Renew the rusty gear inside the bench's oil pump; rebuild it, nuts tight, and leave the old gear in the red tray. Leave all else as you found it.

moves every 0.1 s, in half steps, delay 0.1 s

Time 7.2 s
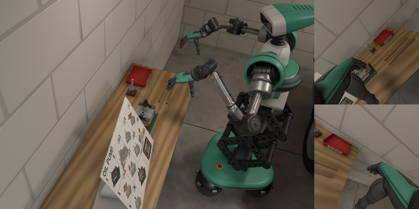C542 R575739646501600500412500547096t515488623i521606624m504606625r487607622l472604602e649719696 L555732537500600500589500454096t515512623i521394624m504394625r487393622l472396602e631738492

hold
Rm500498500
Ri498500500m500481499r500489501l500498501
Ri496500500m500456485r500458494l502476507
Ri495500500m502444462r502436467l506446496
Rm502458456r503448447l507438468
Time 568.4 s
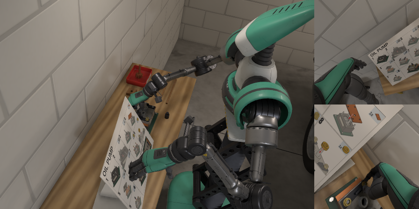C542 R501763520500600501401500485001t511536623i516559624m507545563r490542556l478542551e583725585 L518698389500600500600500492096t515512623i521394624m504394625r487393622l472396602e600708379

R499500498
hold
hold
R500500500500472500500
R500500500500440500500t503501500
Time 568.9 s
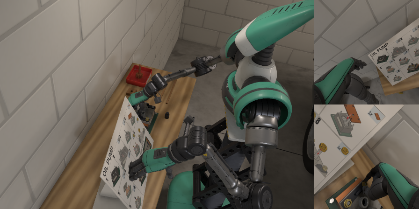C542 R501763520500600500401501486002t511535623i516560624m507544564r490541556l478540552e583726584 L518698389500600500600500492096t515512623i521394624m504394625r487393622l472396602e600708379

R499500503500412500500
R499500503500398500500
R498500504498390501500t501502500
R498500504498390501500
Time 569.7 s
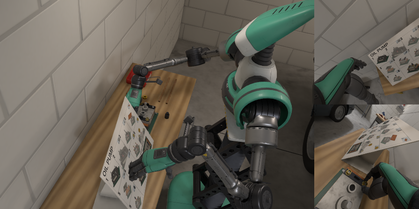C542 R501763520501600501484501401003t514534624i516561624m507543566r490541558l478540553e572714587 L518698389500600500600500492096t515512623i521394624m504394625r487393622l472396602e600708379

R502498499500496500500t502518494i502485495m500500497r500500497
R502498499500506500500i502486495r500500497
R502498499500538500500t501517494m500500497r500500497l501501498
R502498499500574500500m500500497l500501498
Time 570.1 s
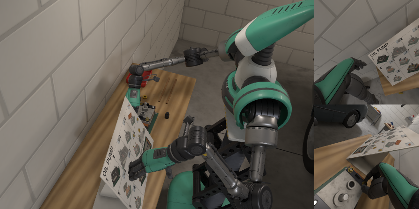C542 R501763520501600501494501400000t515536624i516559624m506543569r490540561l479540555e571713586 L518698389500600500600500492096t515512623i521394624m504394625r487393622l472396602e600708380

R502498499501594502500m500500497r500501497l500501498
R501498497501592502500t503511496i501492497
R499498498498562501500t502504499i500497499m500500501r500500501l501500500
R499498498t502499500i500501500m500500502l500500501
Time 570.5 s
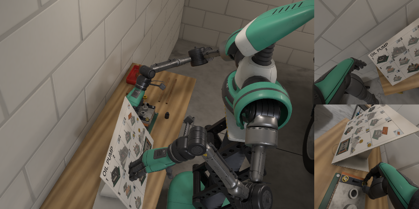C542 R501763520500600502441501419000t512536623i517558624m506543566r490541558l478541553e579716592 L518698389500600500600500492096t515512623i521394624m504394625r487393622l472396602e600708379

R499498498500506500500t502499500
Ri500501500
hold
hold
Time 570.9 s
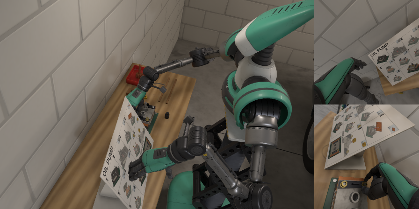C542 R501763520500600501432501427004t513533624i517560624m506543567r490541560l478541554e580717593 L518698389500600500600500492096t515512623i521394624m504394625r487393622l472396602e600708379

R500500500500484500500
R500500500500466500500
R501500502500450500500
R501500502499446498500t502499500i499502501m500500507r500500506l501498506
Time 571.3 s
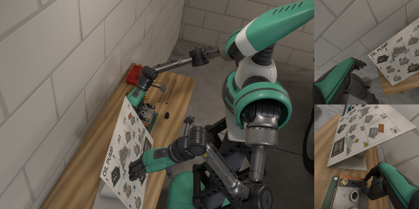C542 R501763520500600501441501420004t514533624i517560624m506543568r490541560l478541554e579716593 L518698389500600500600500492096t515512623i521394624m504394625r487393622l472396602e600708379

R498500501499464498500i499500501
Rt501498501
Ri500497501l500500501
R503498501500508500500t500503499i500497499
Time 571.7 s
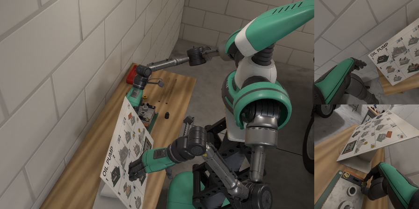C542 R501763520501600501463501407005t516532624i516561625m506543574r490540565l479539560e575714591 L518698389500600500600500492096t515512623i521394624m504394625r487393622l472396602e600708379

R502498499500538500500t501513497i502489497m500500498r500500498l500500498
R500500500500572500500t502520494i503483493m500500497r500500497l501500497
R500500500500592500500t502519494i503482493m500500497
R500500500501592502500t502514495i502487495
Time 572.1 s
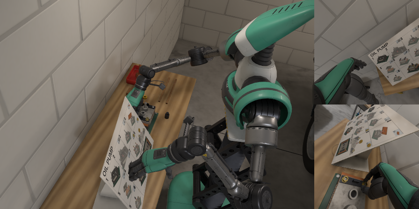C542 R501763520501600501441501419001t515535624i517558625m506543573r490541564l479539558e578716593 L518698389500600500600500492096t515512623i521394624m504394625r487393622l472396602e600708379

R498500501501562502500t501504499i500496499m500500501r500500501l500500501
R497500502500528500500t502498500i499501500m500500502r500500502
Rt503498500i499502500
R498500504500502500500t503498500i499503500l500500501
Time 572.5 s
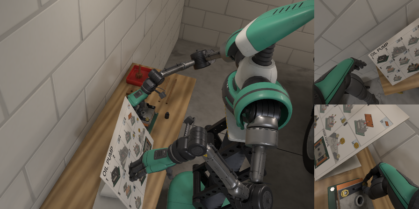C542 R501763520500600501412501452002t512534624i517558625m506543572r490540564l479539558e582720591 L518698389500600500600500492096t515512623i521394624m504394625r487393622l472396602e600708379

Rt502499500
Rt501499500i500501500
hold
hold
R500480500
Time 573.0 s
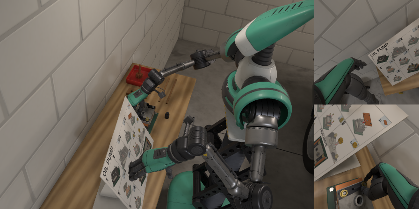C542 R501763520500600501412500453006t515532624i516561625m507543573r490540565l479539559e582720591 L518698389500600500600500492096t515512623i521394624m504394625r487393622l472396602e600708380

R502460503t500498500i500502500
R507446522
R516444542t500498500i499503500
R523446568t500498500i499503500m500500501r500500501l500500501
